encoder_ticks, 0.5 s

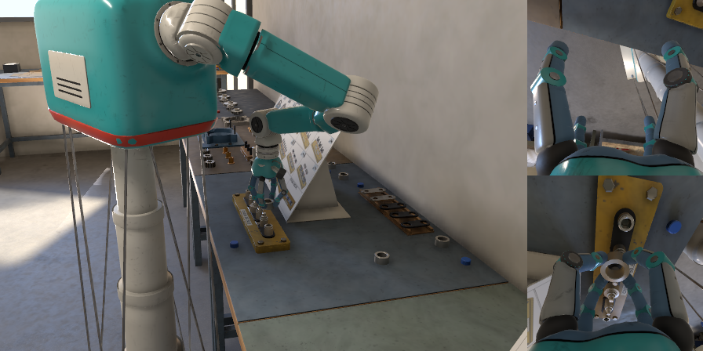R joints 50 44 -87 118 52 -76 -25, 285 -172 97, 0 0 -100, -41 91 0, 29, tips 0 -22 123, 21 0 122, 0 21 122, -21 0 123. L joints 53 59 -68 129 -110 86 19, 324 228 222, -1 0 -100, 50 -87 -1, 126, tips 0 73 123, 73 0 123, 0 -73 123, -73 0 123. Torso joints 669. Base. Camera -523 -1038 597, 64 69 -34, 74 -68 -1
2613,2549,1060,3394,2634,1183,1761,29,0,-22,123,21,0,122,0,21,122,-21,0,123,2651,2723,1278,3513,798,3030,2259,126,0,73,123,73,0,123,0,-73,123,-73,0,123,669,0,0,2048

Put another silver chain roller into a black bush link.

2606,2524,1050,3379,2620,1182,1764,14,0,-6,115,0,0,111,0,-1,111,2,0,111,2651,2724,1278,3513,798,3030,2259,126,0,73,123,73,0,123,0,-73,123,-73,0,123,669,0,0,2048
